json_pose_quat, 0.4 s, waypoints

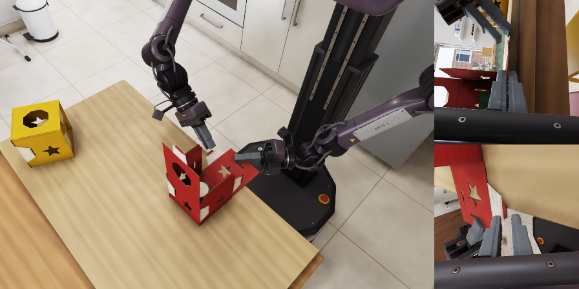R 373 -96 781, 1 72 -69, -1 -69 -72, 12. L 340 -10 767, 76 -65 -1, -1 0 -100, 1. Base. Camera 763 289 1495, -45 -41 -79, -72 70 5
{"right": {"position": [0.373, -0.096, 0.781], "rotation": [0.391, -0.920, 0.006, -0.001], "gripper": 0.012}, "left": {"position": [0.340, -0.010, 0.767], "rotation": [0.294, -0.301, 0.643, -0.640], "gripper": 0.001}, "base": [0.000, 0.000, 0.000]}

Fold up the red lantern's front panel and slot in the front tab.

{"right": {"position": [0.373, -0.084, 0.773], "rotation": [0.374, -0.927, 0.005, 0.006]}, "left": {"position": [0.341, -0.011, 0.768], "rotation": [0.295, -0.301, 0.642, -0.640], "gripper": 0.000}}
